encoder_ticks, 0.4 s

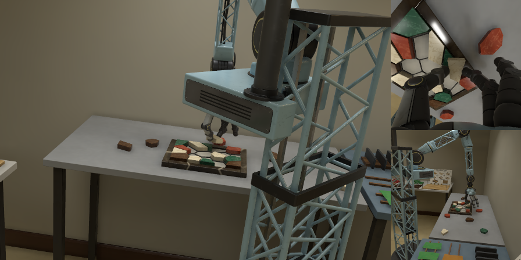R joints 27 55 -4 118 11 6 48, 524 -282 80, 1 -5 -100, 5 -100 5, 27, tips 0 -27 176, 30 94 176, 0 24 178, -30 95 177. Torso joints 733. Base. Camera -647 968 681, 68 -66 -33, -67 -74 11
2352,2669,2003,3390,2171,2117,2590,27,0,-27,176,30,94,176,0,24,178,-30,95,177,733,0,0,2048

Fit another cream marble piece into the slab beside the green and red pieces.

2442,2665,2009,3483,2346,2047,2751,13,0,-19,173,30,94,176,0,12,174,-30,95,176,733,0,0,2048
